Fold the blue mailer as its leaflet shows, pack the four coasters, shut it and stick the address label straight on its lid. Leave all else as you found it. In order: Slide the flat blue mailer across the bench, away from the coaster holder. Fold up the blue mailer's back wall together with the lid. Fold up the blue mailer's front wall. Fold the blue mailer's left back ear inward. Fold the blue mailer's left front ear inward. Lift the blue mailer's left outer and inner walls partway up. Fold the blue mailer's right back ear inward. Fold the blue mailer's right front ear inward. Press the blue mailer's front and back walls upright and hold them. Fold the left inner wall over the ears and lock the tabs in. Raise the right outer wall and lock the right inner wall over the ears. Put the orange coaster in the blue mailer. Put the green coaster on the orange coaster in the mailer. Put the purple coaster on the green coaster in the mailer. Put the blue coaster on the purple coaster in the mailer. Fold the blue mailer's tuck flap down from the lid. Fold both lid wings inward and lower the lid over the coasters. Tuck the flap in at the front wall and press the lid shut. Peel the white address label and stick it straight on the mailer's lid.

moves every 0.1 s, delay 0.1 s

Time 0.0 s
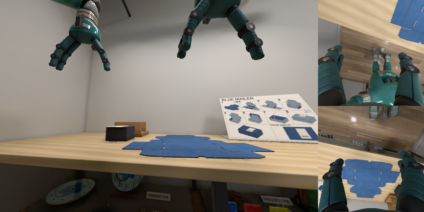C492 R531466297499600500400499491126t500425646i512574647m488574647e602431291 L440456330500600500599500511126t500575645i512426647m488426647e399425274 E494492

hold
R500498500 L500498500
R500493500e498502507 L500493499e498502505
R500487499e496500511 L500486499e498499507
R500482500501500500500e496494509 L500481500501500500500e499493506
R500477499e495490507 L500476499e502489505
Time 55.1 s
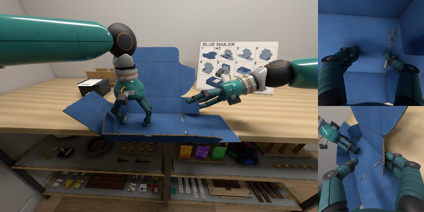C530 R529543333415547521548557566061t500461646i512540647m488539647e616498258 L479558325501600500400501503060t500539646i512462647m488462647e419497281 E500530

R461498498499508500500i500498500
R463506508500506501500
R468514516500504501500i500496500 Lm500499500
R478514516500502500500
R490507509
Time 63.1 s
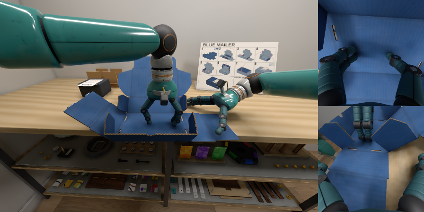C529 R538557333413547482482503598126t500399626i512602629m488602629e590506273 L503558326500600501400500501068t500545645i512459646m488460646e441497284 E500530

R501500502
Lt500493501m500499501
R495500503 L499512500
R485501505 L499511500t500493501
R477501505 Lt500492501
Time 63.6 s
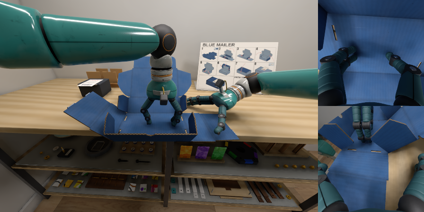C529 R536557334414547483482503598126t500399626i512602629m488602629e588506273 L503558326500600501400500501068t500544646i512459647m488459647e441497284 E500530

R475500503
R479500497 Lm500499500
R486500488e519505489 L500511500
R494500481 Lt500492500
R497500477500501500500
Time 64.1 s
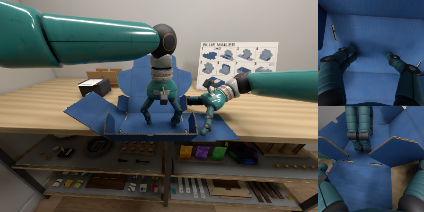C529 R526557328414548483482503598126t500399626i512603628m488602629e593508270 L503558326500600500400500501068t500543646i512458647m488459647e441496284 E500530

R496500480500504500500 Lt500495500i500502500m500502500
R492500485500508501500 Lt500493500i500505500m500505500
R489500491500512501500 Lt500491499i500507499m500507499
R488501495499513500500i500499501
R489501498499510500500 Li500505500
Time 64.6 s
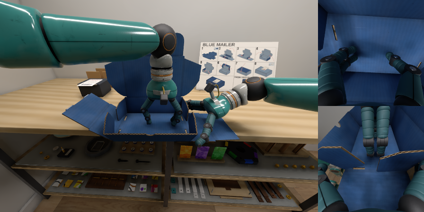C529 R522557323412548500501503600126t500399626i512604627m488602629e606512259 L503558326500600500400500500064t500544645i512462646m488463646e441497284 E500530

Ri500498502 Lt500492500i500502501m500501501
R497501500 Lt500494500i500501501m500499501
Ri500497503 Lt500495500i500500501
Ri500496503 Lt500496500i500499500m500497500
R499501501t500508508i500497503m500490506 Lt500497500i500498500
R500501502t500512510i500497502m500486508 Lm500496500
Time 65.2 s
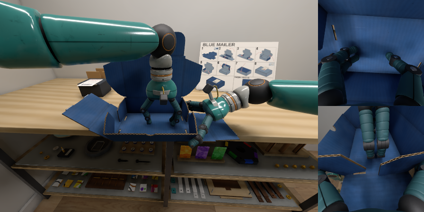C529 R521557323412547502504503600126t500399626i512604627m488602629e607512258 L503558326501600500400501501063t500544645i512462646m488464646e441497284 E500530

R501501503t500509508m500488508 Lt500497501
R502501505t500502501i500497502m500501499
R503501505t500502501i500497503m500500501
R504501505
R504501504t500505503i500496503m500497502 Lt500498501i500497501
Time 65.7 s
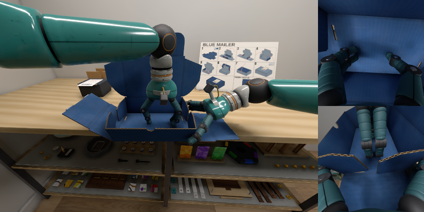C529 R523557324412547501503503600126t500406632i512601630m488594634e606512259 L503558326500600500400500501064t500544645i512462646m488462646e441497284 E500530

R503501503
R502501502t500505503i500496502m500497501
R502501501t500504503i500497502m500497501 Lm500498501
R503501501t500505504i500496503m500496502
R503501501t500506504i500496503m500496502
